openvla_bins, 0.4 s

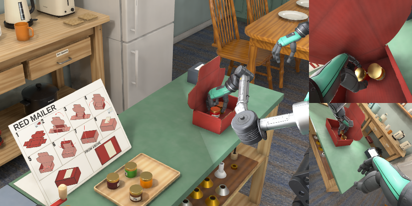R 605 -202 1927, -1 87 50, -100 -4 4, 31, tips 15 24 125, 21 70 125, 4 70 125, -12 70 121, -27 72 109. L 273 27 1831, -1 87 50, 95 17 -27, 28, tips 15 -17 124, 15 -76 125, 6 -45 63, -10 -43 56, -22 -41 51. Base. Camera 1805, 1 -86 -50

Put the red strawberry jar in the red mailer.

128 128 128 128 128 128 82 128 128 128 128 128 128 128 128 128 128 128 128 128 128 128 128 125 126 128 128 128 83 128 128 128 129 127 128 128 128 128 128 128 128 128 128 128 128 128 128
